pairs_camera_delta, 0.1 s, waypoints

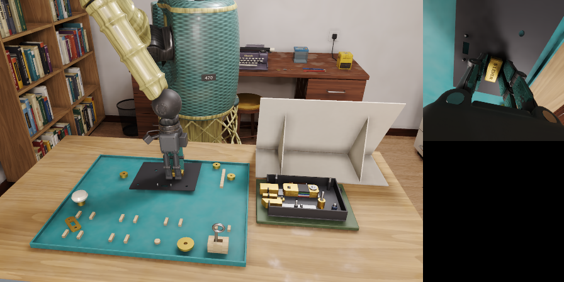R -118 94 1102, 5 88 47, 12 -48 87, 36. Base. Camera 641, 0 -88 -48

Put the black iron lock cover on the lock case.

position x=+1 y=+1 z=-1 rotation rx=-0.2 ry=-0.6 rz=+0.3 grip=-36 | base forward=+1 left=+0 turn_left=+0.0
